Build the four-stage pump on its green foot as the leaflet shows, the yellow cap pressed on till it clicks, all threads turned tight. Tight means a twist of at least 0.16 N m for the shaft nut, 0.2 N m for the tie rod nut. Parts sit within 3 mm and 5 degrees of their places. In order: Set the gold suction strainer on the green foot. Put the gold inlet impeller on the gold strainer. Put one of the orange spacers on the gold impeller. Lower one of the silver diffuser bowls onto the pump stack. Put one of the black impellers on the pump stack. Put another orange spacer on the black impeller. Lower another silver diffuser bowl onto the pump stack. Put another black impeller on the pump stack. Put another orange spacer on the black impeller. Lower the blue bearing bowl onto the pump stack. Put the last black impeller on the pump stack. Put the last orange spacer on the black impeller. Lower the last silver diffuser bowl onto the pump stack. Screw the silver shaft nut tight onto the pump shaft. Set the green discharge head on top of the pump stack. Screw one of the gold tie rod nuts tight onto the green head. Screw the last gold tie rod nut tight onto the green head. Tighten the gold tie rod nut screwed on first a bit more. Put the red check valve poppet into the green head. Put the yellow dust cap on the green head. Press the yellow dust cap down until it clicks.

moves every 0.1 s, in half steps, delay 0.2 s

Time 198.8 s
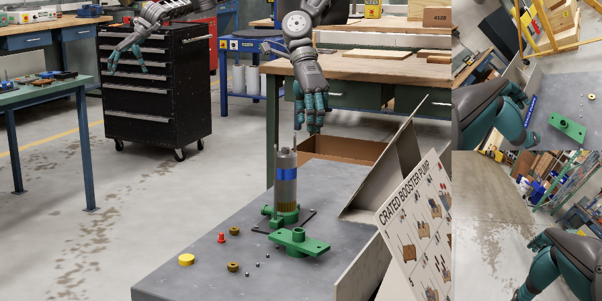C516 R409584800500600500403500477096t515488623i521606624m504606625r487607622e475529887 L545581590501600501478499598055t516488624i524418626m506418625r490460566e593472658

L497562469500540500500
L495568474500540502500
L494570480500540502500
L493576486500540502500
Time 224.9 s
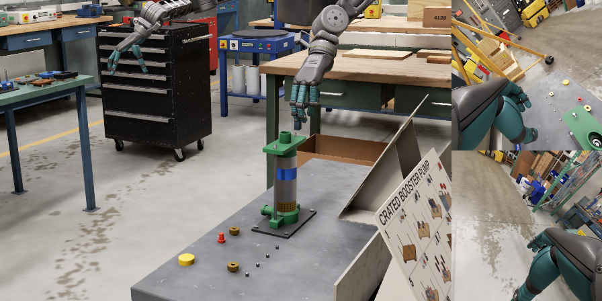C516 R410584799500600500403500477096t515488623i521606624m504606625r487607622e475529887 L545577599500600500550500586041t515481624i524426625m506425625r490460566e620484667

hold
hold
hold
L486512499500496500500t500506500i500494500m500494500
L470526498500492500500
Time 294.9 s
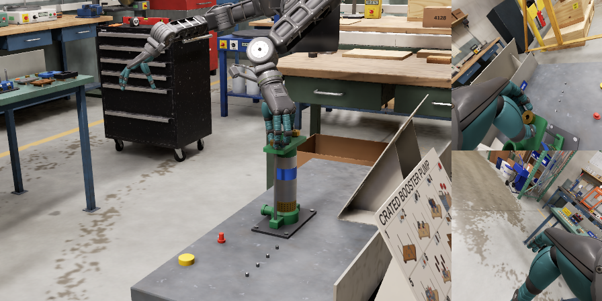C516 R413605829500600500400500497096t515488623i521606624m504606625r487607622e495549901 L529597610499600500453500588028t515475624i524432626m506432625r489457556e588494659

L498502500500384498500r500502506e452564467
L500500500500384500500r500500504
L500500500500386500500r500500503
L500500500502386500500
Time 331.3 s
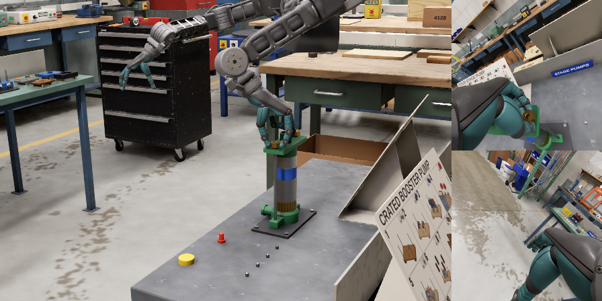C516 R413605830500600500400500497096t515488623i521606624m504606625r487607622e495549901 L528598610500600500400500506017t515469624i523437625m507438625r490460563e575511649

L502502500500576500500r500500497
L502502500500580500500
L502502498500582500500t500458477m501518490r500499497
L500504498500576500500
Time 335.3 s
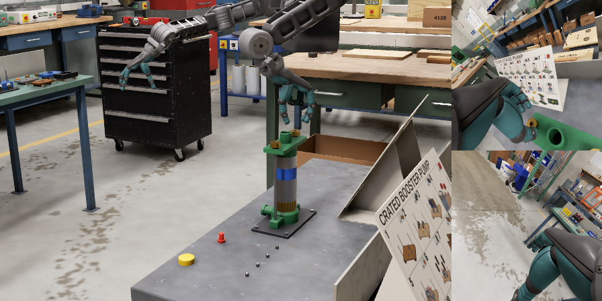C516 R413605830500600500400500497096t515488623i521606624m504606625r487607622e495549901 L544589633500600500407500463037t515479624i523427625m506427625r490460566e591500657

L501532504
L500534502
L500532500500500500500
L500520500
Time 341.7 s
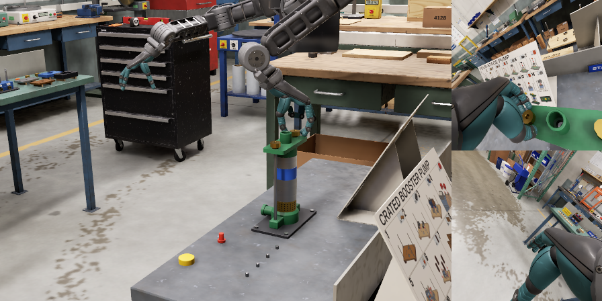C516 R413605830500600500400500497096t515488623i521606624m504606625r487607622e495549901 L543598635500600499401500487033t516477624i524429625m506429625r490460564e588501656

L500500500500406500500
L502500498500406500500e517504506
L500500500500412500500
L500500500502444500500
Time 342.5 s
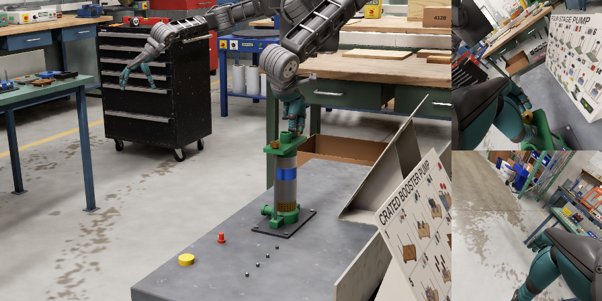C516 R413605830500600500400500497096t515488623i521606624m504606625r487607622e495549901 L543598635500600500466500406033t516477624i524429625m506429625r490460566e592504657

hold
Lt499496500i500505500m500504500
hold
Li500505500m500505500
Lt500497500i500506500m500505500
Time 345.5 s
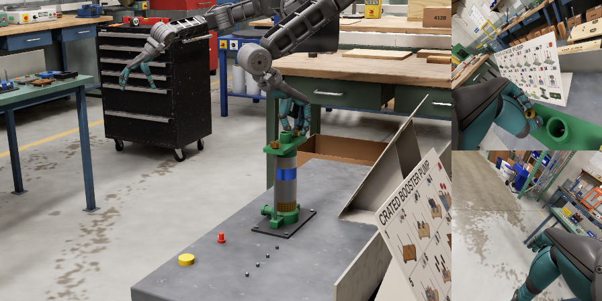C516 R413605830500600500400500497096t515488623i521606624m504606625r487607622e495549901 L542598637500600501407500463017t532470622i524430626m505446621r490457556e587503655

L498466508502496500500t490501501i500503500m501493502r500501506
L491458512t494498500m500501501
L486460509502500500500t497498500m500504500r500501503
L472474506500506500500i500502500
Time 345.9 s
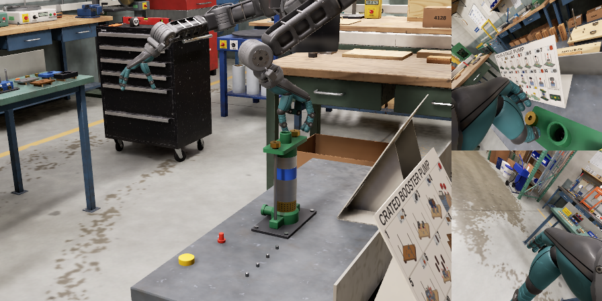C516 R413605829500600500400500497096t515488623i521606624m504606625r487607622e495549901 L543595636500600501408500462043t518481624i524423625m507423625r490459563e589502656

L458492507500510500500m500501500
L435516508500516500500
L417534506500524500500
L408550500500532500500
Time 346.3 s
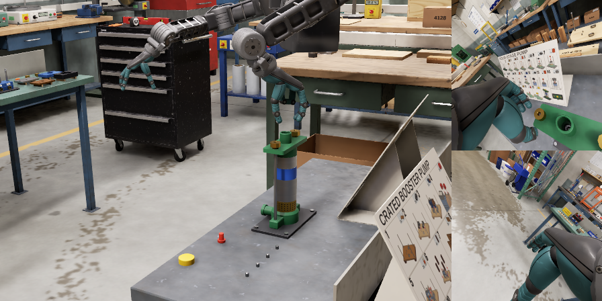C516 R413605829500600500400500497096t515488623i521606624m504606625r487607622e495549901 L538589638500600501406500465038t515479624i524427626m507427625r490460566e588502656

L407560494500536500500
L413568485498538500500
L421570479498540502500
L431570469498540502500
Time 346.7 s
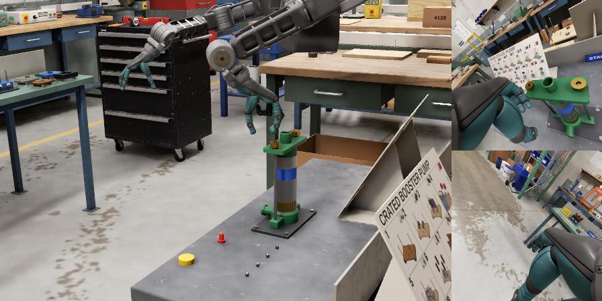C516 R413605829500600500400500497096t515488623i521606624m504606625r487607622e495549901 L520598638500600501401500484038t515479624i524427626m507427625r490460566e573513649

L437570460500540502500
L446570449500540502500
L453568443498540502500
L464568431498540502500
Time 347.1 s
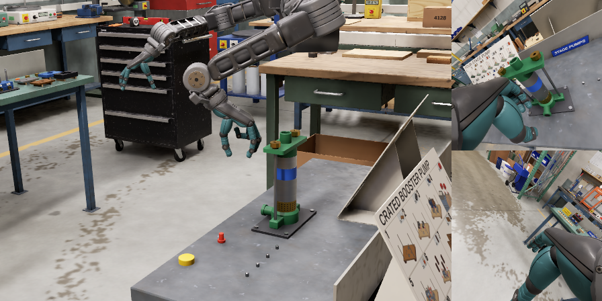C516 R413605830500600500400500497096t515488623i521606624m504606625r487607622e495549901 L505613633500600501401500512038t515479624i524427626m507427625r490460566e559526647

L472568422498540502500
L482566412498540502500
L490564406498538502500
L498560403498534502500
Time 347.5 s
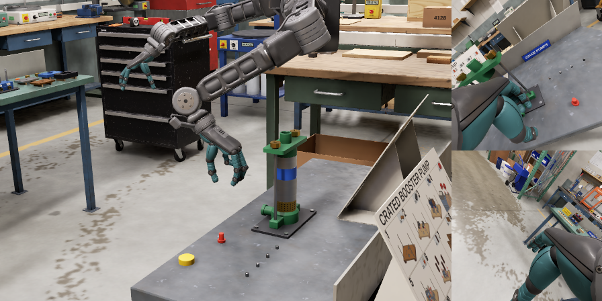C516 R413605830500600500400500497096t515488623i521606624m504606625r487607622e495549901 L496627620500600501408500539037t515479624i524427626m507427625r490460566e550537648

L502556406498528502500
L502546425498522502500e471530510
L499536449498514502500e473524511
L496520472498508502500e482514506
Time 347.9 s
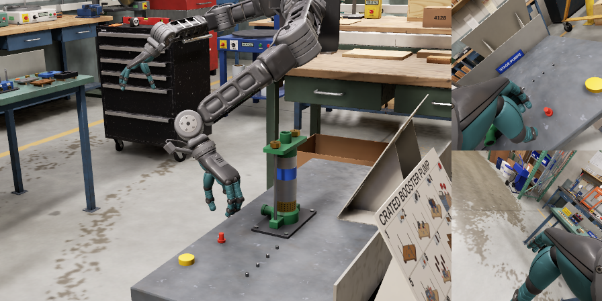C516 R413605829500600500400500497096t515488623i521606624m504606625r487607622e495549901 L494639602500600501420499559037t515479624i524427626m507427625r490460566e545545650

hold
hold
hold
hold
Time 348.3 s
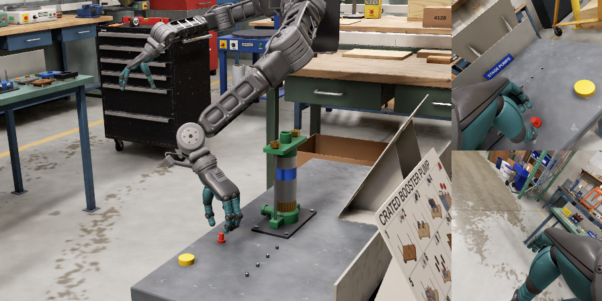C516 R413605830500600500400500497096t515488623i521606624m504606625r487607622e495549901 L494645595500600500424499565037t515479624i524427626m507427625r490460566e541548652

hold
L500520500t500495500i500506500m500505500
L500536498
L500532500i500507500m500505500
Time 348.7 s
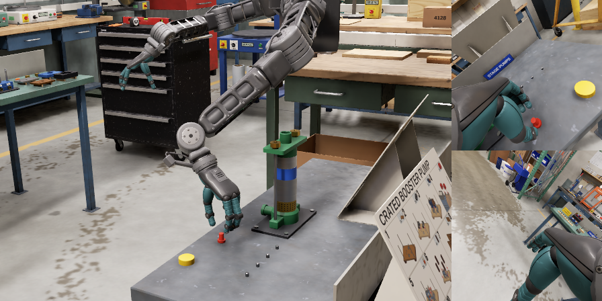C516 R413605830500600500400500497096t515488623i521606624m504606625r487607622e495549901 L494645595499600500424500565037t515479624i524427626m507427625r490460566e541548652

L500516500t500496500i500507500m500505500
Lt500496500i500507500m500505500
Lt499496500i500507500m500505500
Lt499496500i499506500m500505500
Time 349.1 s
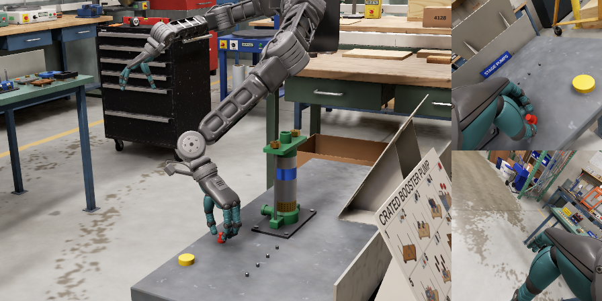C516 R413605830500600500400500497096t515488623i521606624m504606625r487607622e495549901 L494650595499600500424500565023t516474624i524437626m507434625r490460566e539552653

Lt500496500m500505500
Lt500495500m500505500
Lt500495500i500501499m500504500
Lt500495500m500503500
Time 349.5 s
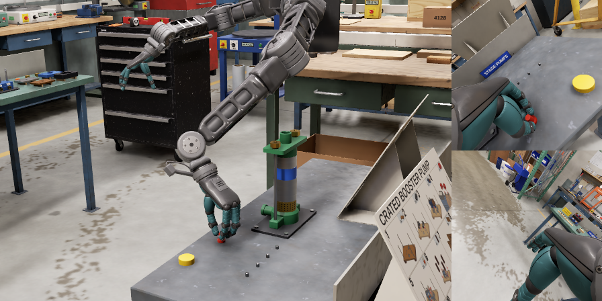C516 R413605830500600500400500497096t515488623i521606624m504606625r487607622e495549901 L494650595499600500424500565012t515469624i523443626m507440625r490460566e539552653

Lt500498499i500501499m500502499
L500496500t501494498i500505499m499503498r500499499
L500478502t501492497i499506499m499504498r500500497
L497456503r500500497
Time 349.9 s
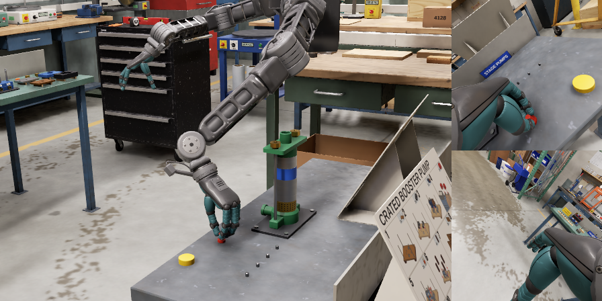C516 R413605830500600500400500497096t515488623i521606624m504606625r487607622e495549901 L494650595499600500424500565006t515465624i523444625m507443625r490460566e539552653

L495434511t500496499i499503499m500503499r500500497
L497418524r500500497
L500408537
L507404544t500495498r500499497
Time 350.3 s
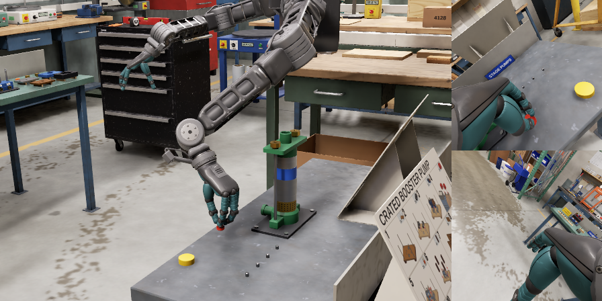C516 R413605829500600500400500497096t515488623i521606624m504606625r487607622e495549901 L493640597499600500424500565004t515464624i523446625m506444625r490460562e542546651

L516404547500498500500t500494498
L527406547t500493498i500503499m500504498r500499498
L535408546502498498500r500499498
L543412546502498498500r500499498
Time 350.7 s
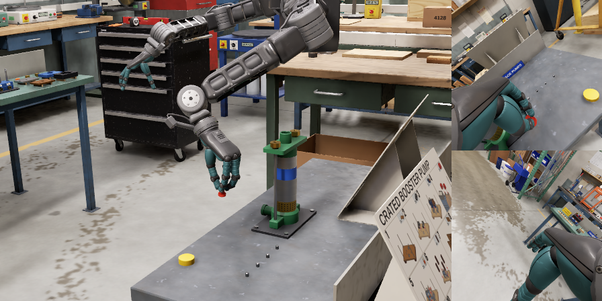C516 R413605830500600500400500497096t515488623i521606624m504606625r487607622e495549901 L496621605499600499424500564004t515464624i523447625m506444625r490459559e553534647

L552414542
L563418538
L572424534502498498500e575436520
L577430531e578438527
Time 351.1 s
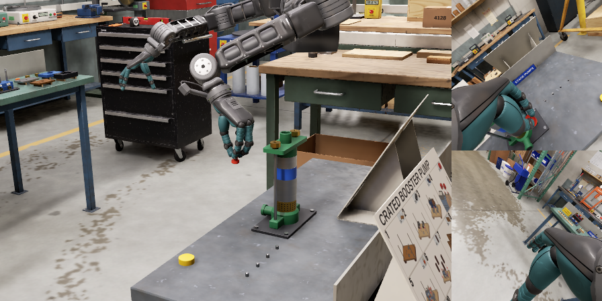C516 R413605830500600500400500497096t515488623i521606624m504606625r487607622e495549901 L505603614499600499423500564003t515464624i524448625m506444625r490458557e566520647

L584438528e581442534
L587446525500498500500
L582464520
L570480515
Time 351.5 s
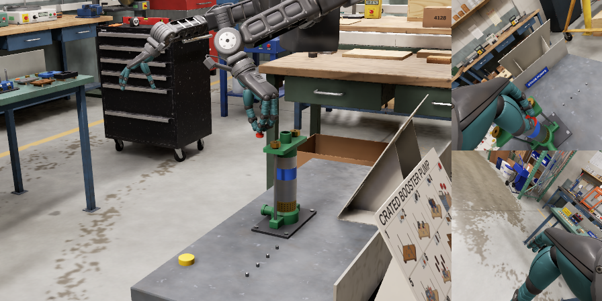C516 R413604829500600500400500497096t515488623i521606624m504606625r487607622e495549901 L522589620500600499423500563003t515464624i524448625m506444625r490458556e582507652

L551498511
L533510507
L516512503
hold
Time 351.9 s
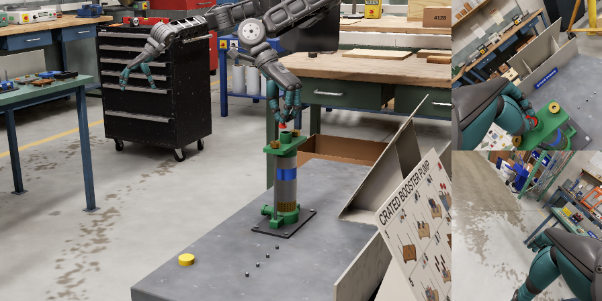C516 R413605830500600500400500497096t515488623i521606624m504606625r487607622e495549901 L535586623499600499422500563003t515464624i524448625m506444625r490458556e594498659

hold
hold
L501510496
L501520494
L501526496
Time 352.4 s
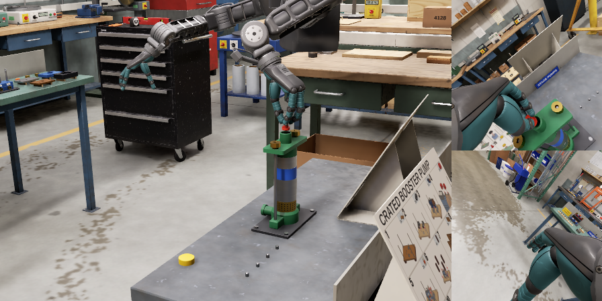C516 R413605830500600500400500497096t515488623i521606624m504606625r487607622e495549901 L536587623500600499422500563003t515464624i524448625m506444625r490458556e594497660

L500524500e495512493
L500516500
hold
Li499504499r500499499
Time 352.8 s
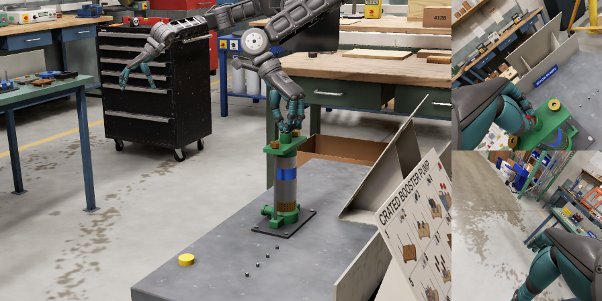C516 R413605829500600500400500497096t515488623i521606624m504606625r487607622e495549901 L536592622500600499422500563003t515464624i524448625m506444625r490458556e593499659

hold
Lt500495499i499502499m500503499
Lt500498500i500500499m500501500r500501500
L500500500t500501500i500498500m500499500r500501501
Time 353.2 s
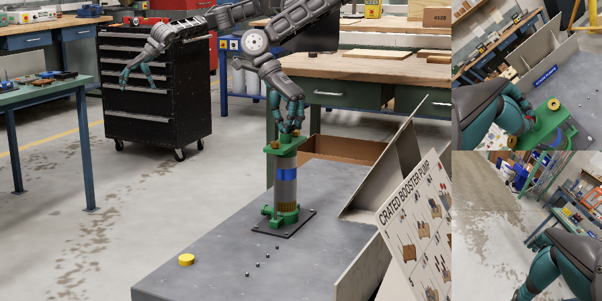C516 R413605829500600500400500497096t515488623i521606624m504606625r487607622e495549901 L536592622500600499422500563003t515464624i524448625m506444625r490457556e593499659

Lt500503500i500496500m500497500
L500500500t500505500i500495501m500495500
L500498500t500508500i501488500m500491500r500501504
L500496500t500504500m500492500r500501505
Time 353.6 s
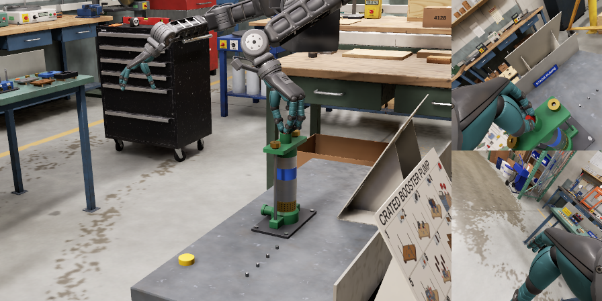C516 R413605830500600500400500497096t515488623i521606624m504606625r487607622e495549901 L536592622500600499422500563008t515466624i524445625m506442625r490458556e593499659

L500484500i500493500m500496500r500501505
L502470502i499498500r500501505
L502458502m500501500r500501504
L499454504i500501500r500501503
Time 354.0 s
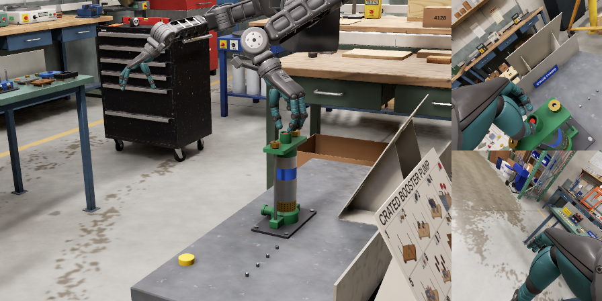C516 R413605830500600500400500497096t515488623i521606624m504606625r487607622e495549901 L536589622500600499422500563022t515471624i524434625m506434625r490459562e593499659

L498458500r500500502
L498466498
L499480496
hold
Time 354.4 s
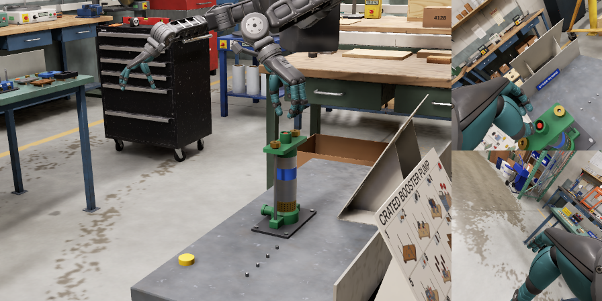C516 R413605830500600500400500497096t515488623i521606624m504606625r487607622e495549901 L536581623500600499422500563021t515471624i524435625m506435625r490460566e596496661

hold
hold
B502504503
B509513513
B517526526
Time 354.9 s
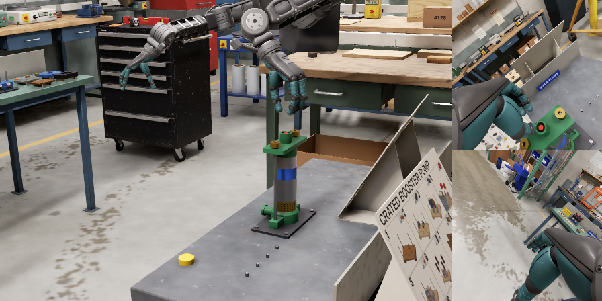C516 R413605829500600500400500497096t515488623i521606624m504606625r487607622e495549901 L536579622500600499422500563021t515471624i524435625m506435625r490460566e596496662

B525539538
B531546545
B534547547
B532542542
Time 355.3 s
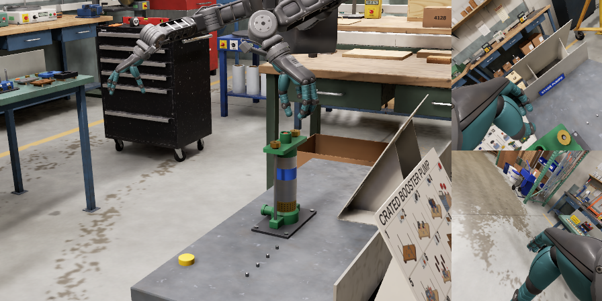C516 R405605811500600500400500491096t515488623i521606624m504606625r487607622e483549887 L541580612500600499418500558021t515471624i524435625m506435625r490460566e599496655

B527532533
B517519521
hold
hold
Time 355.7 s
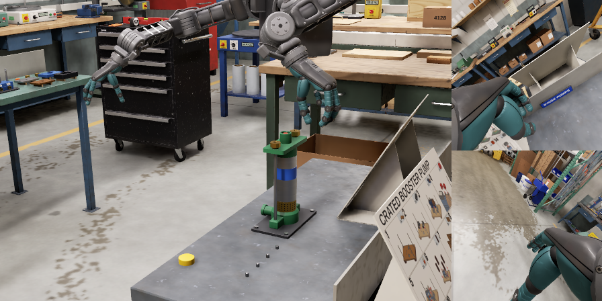C516 R391605769500600500402500478096t515488623i521606624m504606625r487607622e459549858 L551579589500600499412500547021t515471624i524435625m506435625r490460566e603496641

hold
hold
hold
hold
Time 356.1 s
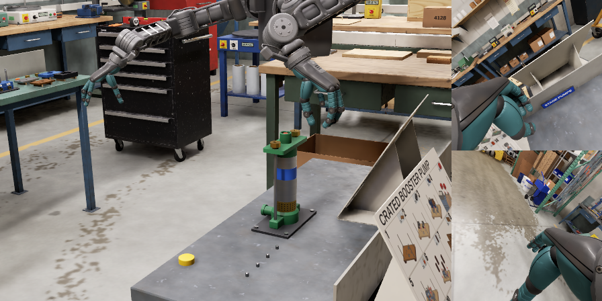C516 R391605769500600500402500478096t515488623i521606624m504606625r487607622e457549855 L552579590500600499411500546021t515471624i524435625m506435625r490460566e604496640

hold
hold
hold
L485512495t500510500i500489500m500490500
